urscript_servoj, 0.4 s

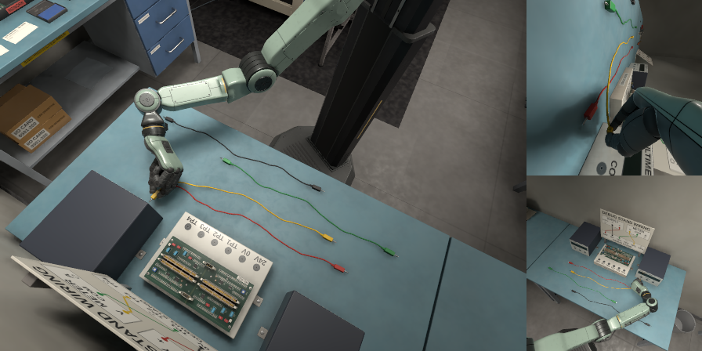R joints 9 41 53 63 -84 -150, 809 91 50, 73 41 -55, -49 87 0, 0, tips 20 44 147, 21 71 150, 8 54 76, -14 52 68. Torso joints 620. Base. Camera 716 510 816, -26 -36 -90, -86 51 4
servoj([0.1642, 0.7189, 0.9299, 1.1013, -1.4587, -2.6199])
rq_move(255)
set_thumb([0.020, 0.044, 0.147])
set_index([0.021, 0.071, 0.150])
set_middle([0.008, 0.054, 0.076])
set_ring([-0.014, 0.052, 0.068])
set_torso([0.620])
set_base([0.000, 0.000, 0.0000])

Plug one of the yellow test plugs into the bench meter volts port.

servoj([0.1574, 0.7531, 0.8632, 1.0999, -1.4546, -2.6496])
set_thumb([0.020, 0.048, 0.146])
set_index([0.022, 0.066, 0.148])
set_base([0.000, 0.000, 0.0002])
